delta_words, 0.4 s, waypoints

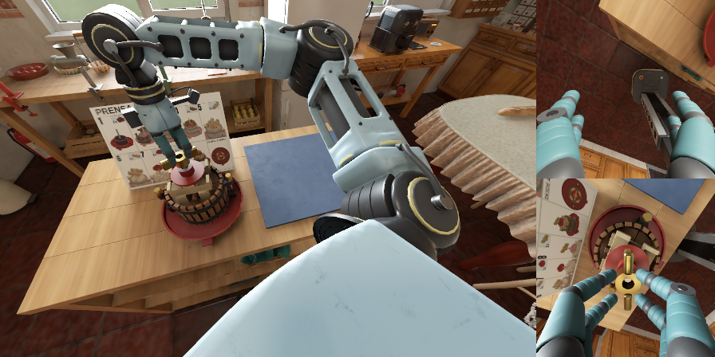R -221 301 316, -3 100 -2, 65 0 -76, 23, tips 19 -18 131, 19 20 131, -19 20 131, -19 -19 131. L -412 239 -91, 0 100 0, 72 0 69, 112, tips 19 66 131, 19 -66 131, -19 -66 131, -19 66 131. Base. Head -44 52. Camera 583, 0 79 61, 100 0 0

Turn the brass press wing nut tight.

R left 25 up 8 away 22 tipnear 18 tipleft 21 close 23t500513497i500483496m500484496r500517495 L right 1 away 1 tipaway 0 B500500500
